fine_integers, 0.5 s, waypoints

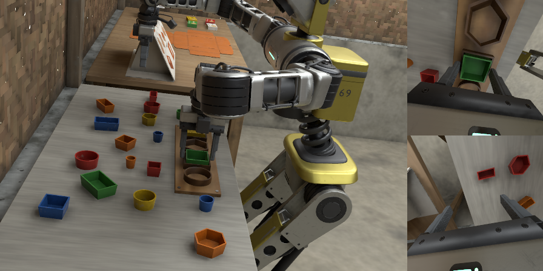R 461 -378 133, 0 0 -100, 0 100 0, 110. L 283 128 41, -1 0 -100, -100 0 1, 67. Base. Camera 399 1233 581, -10 -91 -40, -99 5 14
46052,-37788,13254,48,31406,-46,10988,28345,12804,4060,22131,-22217,-30,6716,0,0,0

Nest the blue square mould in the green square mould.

46050,-37786,13250,46,31408,-48,10989,30369,14644,6093,22145,-22210,-26,6184,-7,-1,0
